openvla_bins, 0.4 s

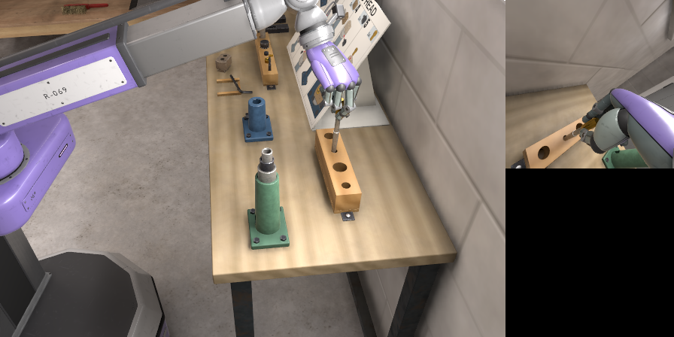R 170 -116 943, 3 74 67, 58 53 -62, 8, tips 16 37 122, 23 60 122, 6 59 123, -8 30 73, -18 31 65. Camera 705, -3 -74 -67

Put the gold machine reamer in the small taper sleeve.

117 106 94 127 95 98 0 128 132 127 128 127 128 128 125 127 128 127 125 128 128 125
